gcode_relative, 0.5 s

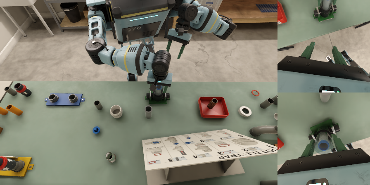R 587 -29 89, 0 0 -100, -42 -91 0, 59. L 429 101 159, 31 -32 -90, -71 -70 0, 60. Base. Camera 980 -194 738, -53 8 -85, 23 97 -5

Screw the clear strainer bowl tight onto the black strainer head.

T1 G91 G1 X0.0 Y0.0 Z0.0 A0.0 B0.0 C19.9 S36.8
